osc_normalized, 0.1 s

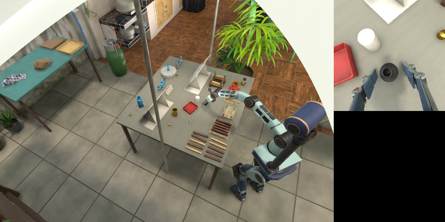R 803 190 44, 42 10 -90, 23 -97 0, 68. Base. Camera -334 973 1638, 59 -17 -79, -36 -93 -7

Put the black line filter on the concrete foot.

[0.000, 0.000, 0.000, 0.000, 0.000, 0.000, 0.01, 0.000, 0.000, 0.000]
